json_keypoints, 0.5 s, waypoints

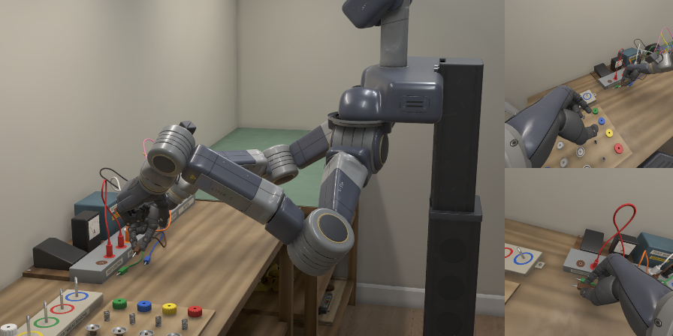R 604 128 77, 7 42 -91, 99 -15 1, 0, tips 16 36 125, 16 57 126, 6 45 62, -10 43 56, -22 42 50. L 459 401 232, -9 -49 -87, -99 17 0, 14, tips 14 -26 124, 15 -67 125, 7 -43 74, -10 -40 66, -21 -39 60. Base. Camera -70 1728 681, 23 -94 -24, -97 -24 0
{"right": {"points": [595.4, 77.9, 185.5, 594.2, 129.4, 76.6, 614.4, 126.3, 76.8], "thumb": [15.9, 35.6, 125.3], "index": [15.7, 56.8, 126.4], "middle": [6.5, 45.2, 62.1], "ring": [-10.1, 43.0, 55.6], "little": [-22.1, 42.2, 50.4]}, "left": {"points": [468.9, 459.7, 336.2, 442.0, 403.7, 232.2, 475.2, 397.9, 232.2], "thumb": [14.5, -26.5, 123.8], "index": [14.7, -67.2, 125.0], "middle": [6.7, -43.1, 74.2], "ring": [-10.0, -40.3, 66.0], "little": [-21.1, -38.8, 59.8]}, "base": [0.0, 0.0, 0.000]}

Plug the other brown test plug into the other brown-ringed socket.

{"right": {"points": [599.1, 130.6, 231.0, 589.4, 139.9, 111.3, 608.5, 145.8, 111.9], "thumb": [16.9, 52.6, 119.4], "index": [18.8, 39.8, 120.3], "middle": [6.4, 45.1, 62.6], "ring": [-10.6, 42.7, 55.4], "little": [-21.4, 41.3, 50.8]}, "left": {"points": [468.7, 459.9, 336.2, 441.9, 403.9, 232.1, 474.9, 398.2, 232.1], "thumb": [14.6, -26.4, 123.8], "index": [14.5, -67.2, 125.1], "middle": [6.6, -43.2, 74.4], "ring": [-10.0, -40.6, 65.9], "little": [-20.8, -38.8, 59.9]}, "base": [0.0, -0.1, 0.000]}
